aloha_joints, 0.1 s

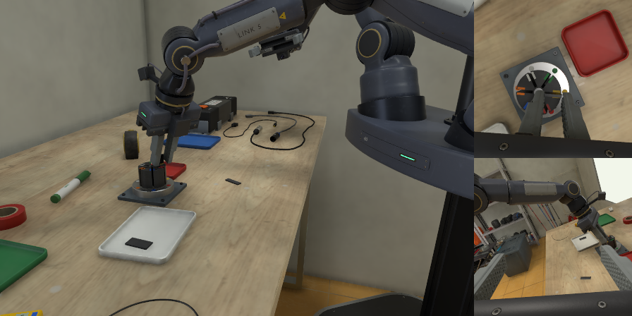R joints 77 14 15 121 56 89 46, 325 -310 281, 57 82 -7, 77 -56 -30, 110. L joints -38 82 -47 48 48 55 118, 649 -93 76, 18 -29 -94, -89 -45 -3, 19. Torso joints 539. Camera 713 614 319, -28 -90 -33, -95 30 1
[-0.665, 1.428, -0.813, 0.843, 0.841, 0.967, 2.058, 0.18, 1.336, 0.250, 0.262, 2.117, 0.979, 1.561, 0.810, 1.00, 0.539]

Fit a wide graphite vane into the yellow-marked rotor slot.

[-0.659, 1.524, -0.903, 0.635, 0.739, 1.145, 2.234, 0.15, 1.336, 0.250, 0.262, 2.117, 0.979, 1.561, 0.810, 1.00, 0.539]
